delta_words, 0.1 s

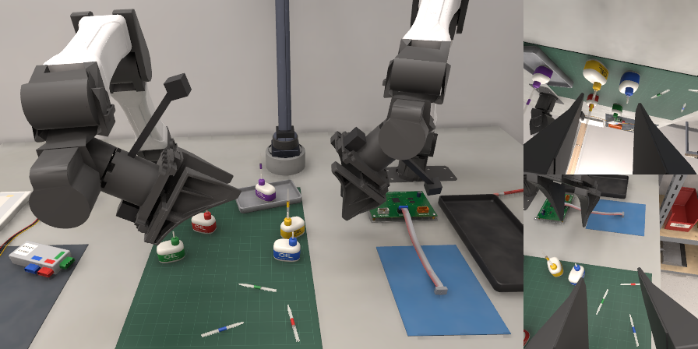R -57 276 435, 82 56 10, 25 -19 -95, 55. L 134 399 549, -63 76 14, -13 8 -99, 55. Camera 498, -2 52 86, 100 4 0

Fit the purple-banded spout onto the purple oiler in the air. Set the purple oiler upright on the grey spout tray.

done
